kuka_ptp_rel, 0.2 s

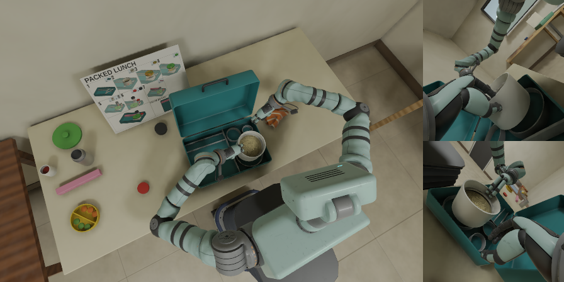R joints 67 65 -48 107 128 -79 -18, 483 -151 888, 0 0 -100, 0 100 0, 24, tips 13 21 105, 17 57 106, 3 58 105. L joints 43 46 -36 126 98 -54 -9, 391 3 885, 2 -50 -86, -8 86 -50, 0, tips 11 -34 104, 18 -45 105, 1 -45 105. Torso joints 172. Base. Camera 227 273 1823, 27 -18 -95, -44 -89 5

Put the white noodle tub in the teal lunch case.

R: PTP_REL {A1 0.01, A2 -0.02, A3 0.00, A4 -0.06, A5 0.02, A6 -0.02, A7 -0.03}
R: GRIP(24.4)
L: PTP_REL {A1 -1.16, A2 0.38, A3 0.17, A4 1.01, A5 0.35, A6 0.52, A7 -0.67}
